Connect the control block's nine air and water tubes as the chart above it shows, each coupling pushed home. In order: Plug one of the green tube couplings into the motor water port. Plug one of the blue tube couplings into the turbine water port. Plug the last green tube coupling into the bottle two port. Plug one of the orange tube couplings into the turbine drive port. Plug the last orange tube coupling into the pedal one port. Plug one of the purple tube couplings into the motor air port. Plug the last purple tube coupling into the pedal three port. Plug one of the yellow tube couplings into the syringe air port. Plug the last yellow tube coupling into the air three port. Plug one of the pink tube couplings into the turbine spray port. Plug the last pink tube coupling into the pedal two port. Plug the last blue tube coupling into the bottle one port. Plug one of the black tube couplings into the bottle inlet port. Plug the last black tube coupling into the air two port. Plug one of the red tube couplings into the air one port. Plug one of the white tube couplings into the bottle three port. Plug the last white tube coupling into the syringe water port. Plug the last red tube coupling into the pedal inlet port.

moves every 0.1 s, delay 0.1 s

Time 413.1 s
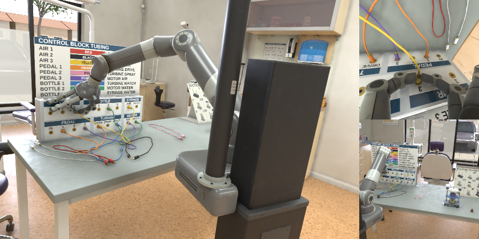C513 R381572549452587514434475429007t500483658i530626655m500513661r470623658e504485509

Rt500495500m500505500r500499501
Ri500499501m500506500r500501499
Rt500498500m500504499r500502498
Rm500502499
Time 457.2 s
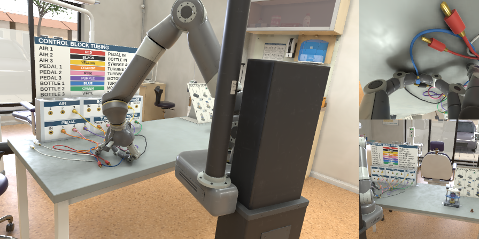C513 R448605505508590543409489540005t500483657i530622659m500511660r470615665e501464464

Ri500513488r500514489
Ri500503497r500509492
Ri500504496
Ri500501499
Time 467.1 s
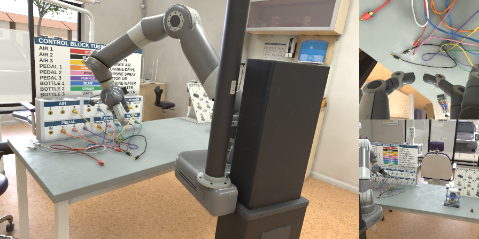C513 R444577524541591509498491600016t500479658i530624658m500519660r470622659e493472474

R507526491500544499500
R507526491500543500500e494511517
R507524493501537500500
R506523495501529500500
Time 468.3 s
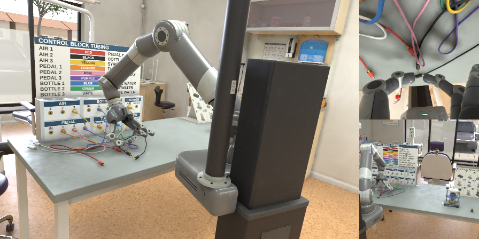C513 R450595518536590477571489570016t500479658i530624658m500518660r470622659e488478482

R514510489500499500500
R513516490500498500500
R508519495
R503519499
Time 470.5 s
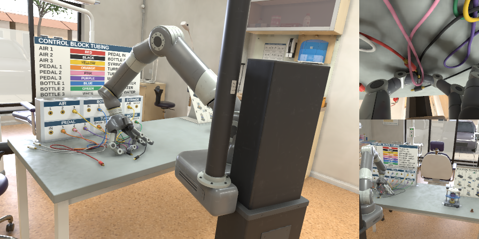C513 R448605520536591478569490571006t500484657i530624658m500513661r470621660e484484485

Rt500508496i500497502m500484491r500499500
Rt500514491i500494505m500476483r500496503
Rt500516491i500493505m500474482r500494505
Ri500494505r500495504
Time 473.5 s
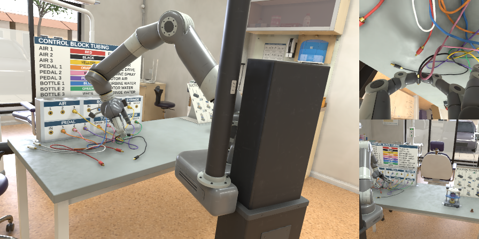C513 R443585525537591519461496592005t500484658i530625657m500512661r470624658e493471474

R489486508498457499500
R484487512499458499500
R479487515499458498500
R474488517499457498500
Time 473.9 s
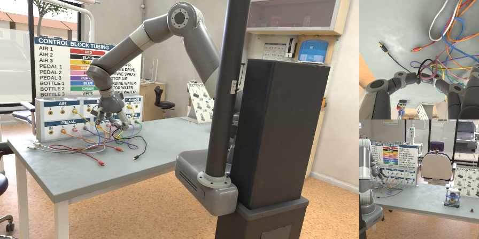C513 R435579530520591537413500548005t500484658i530625657m500512661r470624658e500466472

R472488520500457498500
R472488521500457499500
R472488520500457499500
R472488520500458499500
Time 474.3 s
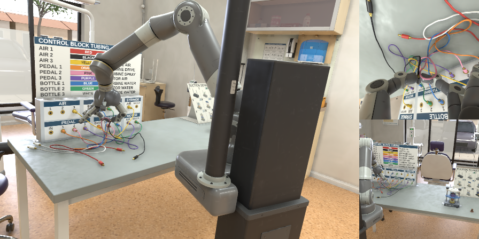C513 R422573539496591542402504483005t500484658i530625657m500512661r470624658e505465476

R472489520501459499500
R474492521501464499500
R476496520501471500500
R480501518500481500500
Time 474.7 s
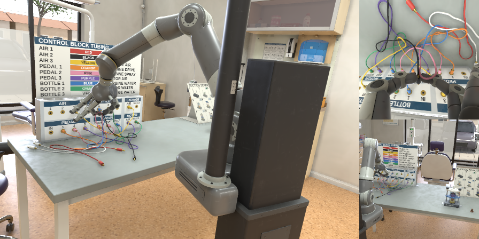C513 R409570547477591536426507434005t500484658i530625657m500512661r470624658e508467486

R485504515500491500500
R490504510
R495502505
R499501502
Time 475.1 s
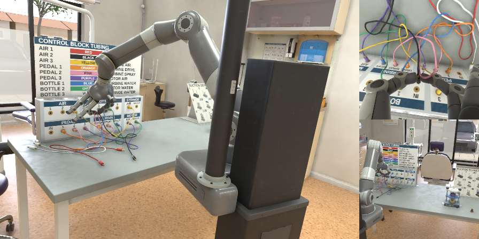C513 R404571551475591534431507428005t500484658i530625657m500512661r470624658e505471491

R500500501500500501500
hold
R500499500
hold
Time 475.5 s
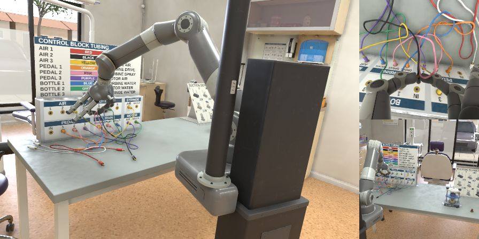C513 R404571552474591534431507428005t500484658i530625657m500512661r470624658e505471491

hold
hold
R498500502500501500500
R495499505499502500500
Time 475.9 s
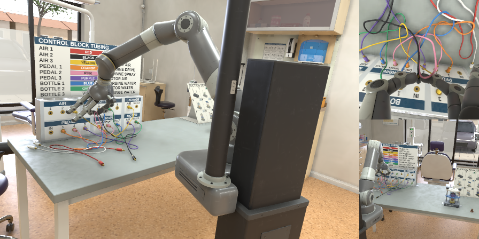C513 R404571552474590534431507428005t500484658i530625657m500512661r470624658e505471491

R492499508499503499500
R490500510499504499500
R488500511499504499500
R489500511499504499500
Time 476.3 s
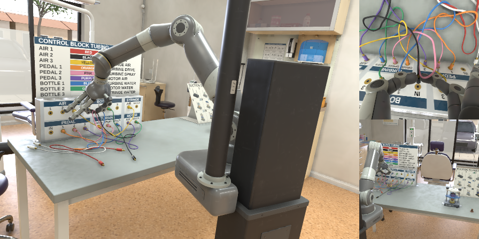C513 R399571556477591533427507432005t500484658i530625657m500512661r470624658e500476493

R491501509
R494501507
R496501506
R496500505
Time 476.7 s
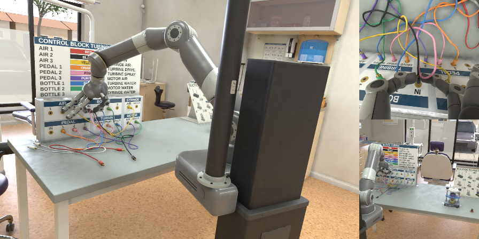C513 R396571560478592533426507433005t500484658i530625657m500512661r470624658e496479495

R496500504500499500500
R495500505r500505495
R493500507500499501500
R492499508501499501500
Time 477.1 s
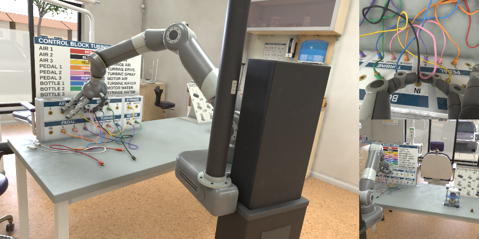C513 R395572561477592532428507431005t500484658i530625657m500512661r470624657e496481497

R492499508501500500500r500505495
R490499509500501500500
R490499510500501500500
R490499510
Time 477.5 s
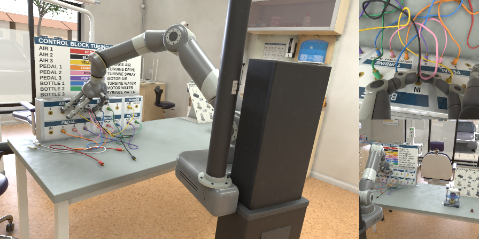C513 R394572562476592532431507428005t500484658i530625657m500512661r470625656e495482498

Rr500505495
R492500507500505501500
hold
Rr500505495
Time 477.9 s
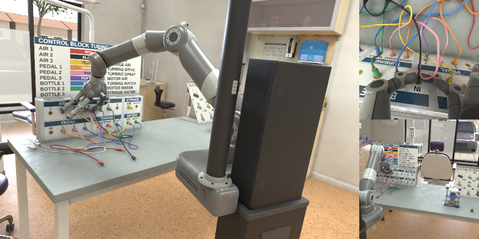C513 R394572562476592532432508428005t500484658i530625657m500512661r470627655e495482498

hold
R493499506r500504496
R495499505
R496499504
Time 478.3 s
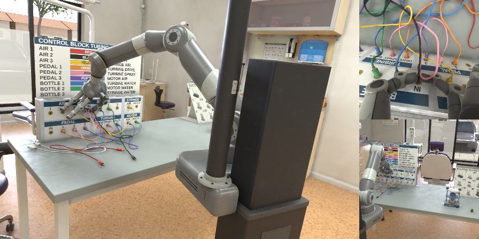C513 R394572562476592532431508428005t500484658i530625657m500512661r470627654e495482498

R497499504
R498499503
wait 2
Rt500495500m500507499r500497503
Rt500494500m500508498r500496503
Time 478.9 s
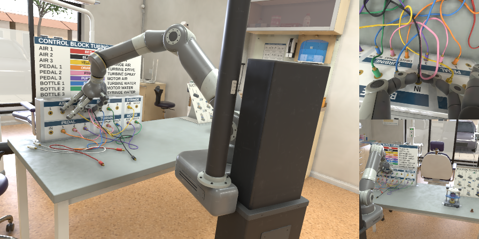C513 R394572562476592532431508428005t500484658i530625657m500512661r470628654e496482498

Rt500493500m500510498r500496504
Rt500495500m500508499
Rt500499500m500503500r500496503
Rm500499501r500497502
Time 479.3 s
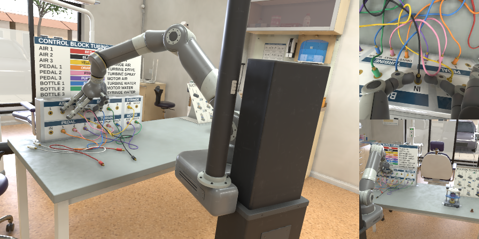C513 R394572562476592532432507427020t500478658i530625657m500522659r470626655e496482498

R499498503m500497501r500497502
R499495502r500496504
R502491499r500495504
R507487494r500495504
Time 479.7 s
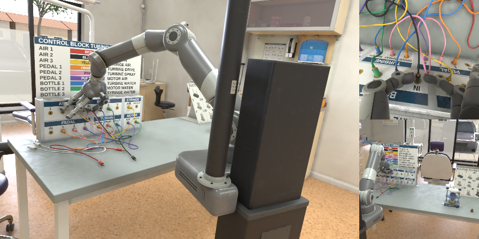C513 R394570562476592533431508428017t500479658i530625657m500519660r470625657e496481497

R513485487499508501500r500497503
R520488480498512501500r500501500
R524492475499518501500r500503498
R527495475499524500500
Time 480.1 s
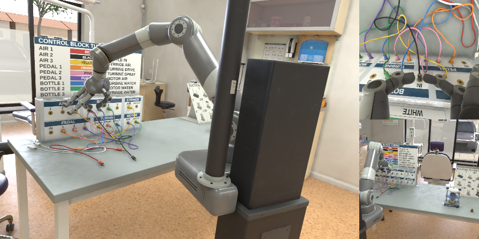C513 R402565554480591535419505441017t500479658i530625657m500519660r470624658e501472489

R524497479499524500500
R517499485499518500500r500501499
R510501492499511500500
R504500497
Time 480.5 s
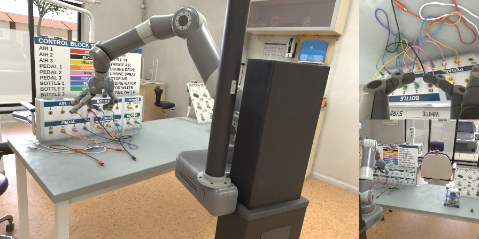C513 R411564547489592538406504465017t500479658i530625657m500519660r470623658e503468482

R501500499500501499500r500502498
R500500500
hold
R502500498500503500500
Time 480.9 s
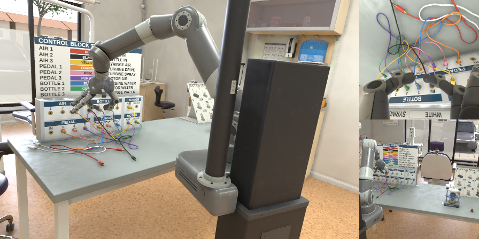C513 R411564547491592539406504467017t500479658i530625657m500519660r470623659e502468482

R507500493500509501500
R516500486500518501500
R525500479500529501500
R530499473500538502500
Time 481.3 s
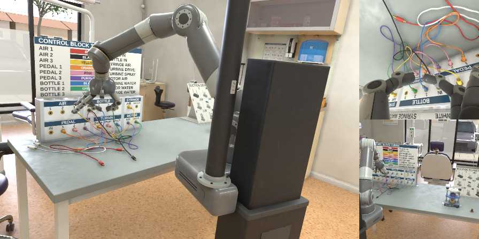C513 R418564542500592540400502494017t500479658i530625657m500519660r470623659e503466477

R534500471500542501500
R536500470501543501500
R537500469501544501500
R535500470501544500500
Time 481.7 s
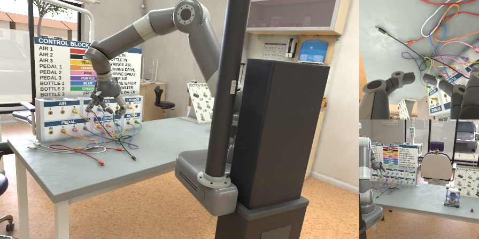C513 R434564528521592534417498556017t500479658i530625657m500519660r470623659e504464470

R534502471501544500500
R530507475501543500500
R524513480501543500500
R517519486501544499500
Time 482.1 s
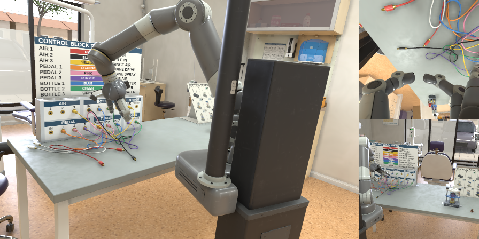C513 R448567517537592516470495595017t500479658i530625657m500519660r470623659e504463469

R512524490501544499500
R510526492501543499500
R510527493501543499500
R509527493501543499500
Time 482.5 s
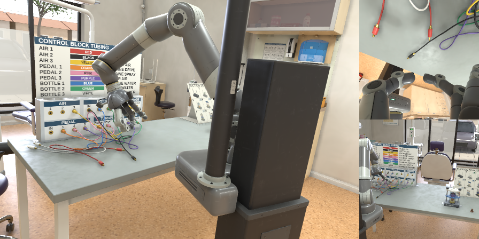C513 R453579513541591491537492593017t500479658i530625657m500519660r470623659e498468473

R510526493501542499500
R509525493501538499500
R507524494501531499500
R505520496500522499500
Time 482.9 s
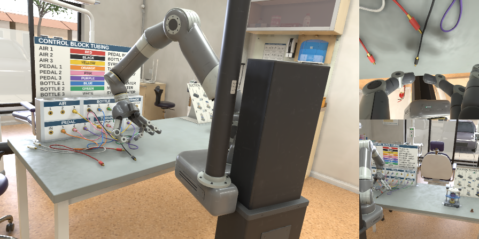C513 R456590509532590471581489557017t500479658i530625657m500519660r470623659e496471477

R503514498500511500500
R501507500500504501500
R500503500
hold
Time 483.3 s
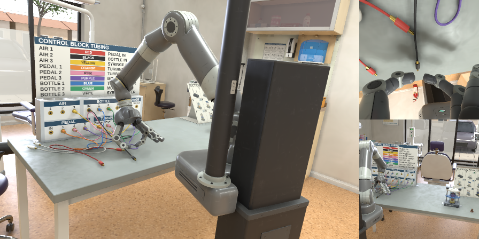C513 R457594509529590467587490548017t500479658i530625657m500519660r470623659e495472479

hold
hold
R500505500500498500500t500501499m500498499r500502498
R500511501500497499500t500503498i500497502m500495498r500499501
R500518501501497499500t500501499i500500499m500499499r500502498
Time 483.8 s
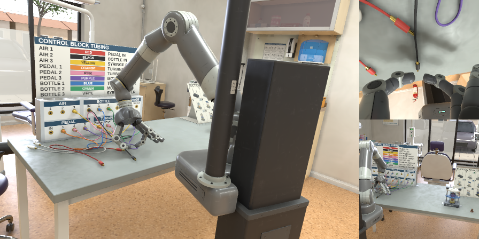C513 R457596509529590468586489550016t500479658i530625657m500518659r470622659e494473479

R500521501501496500500t500500501m500501501r500503497
R501518500t500499501i500503497
R500513501i500503497
R500508500r500504496
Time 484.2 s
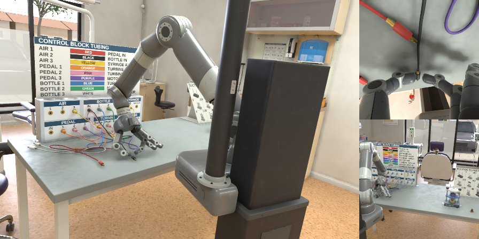C513 R457604509531590470584489553015t500480658i530619662m500518660r470622660e490477481

R500504500i500503497
Ri500503497
Ri500503497
Rt500499502i500505496
Ri500506495
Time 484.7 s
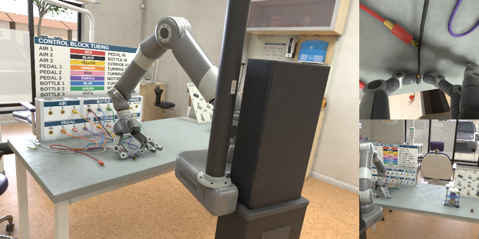C513 R457605509531590470584489553014t500481656i530617664m500518660r470622659e490477481

Rt500502502i500508492m500496500r500503497
Rt500503501i500505495m500495500
Rt500503501
Rt500503501m500495500
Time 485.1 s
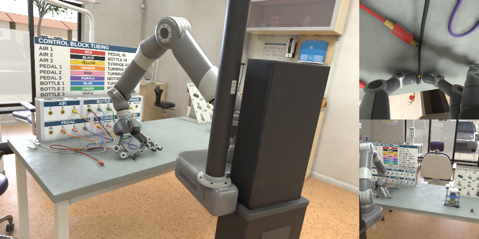C513 R456605509531590470584489553009t500483657i530620661m500515660r470621660e490477481

Rm500495500
Rt500498501m500499499
Rt500503498i500503497m500490494r500501499
Rt500509494i500499500m500482487r500498502
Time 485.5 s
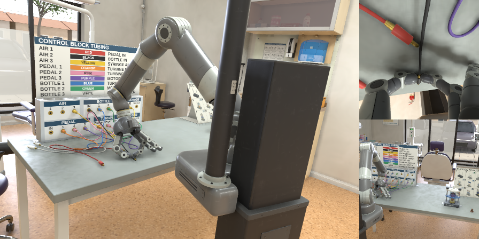C513 R456605509531590470584489553006t500484657i530620661m500513660r470621660e490477481

Rt500514492i500496503m500476483r500494505
R501502500i500494504r500493506
Rt500515492i500494505m500475483r500492506
Ri500494505r500493505
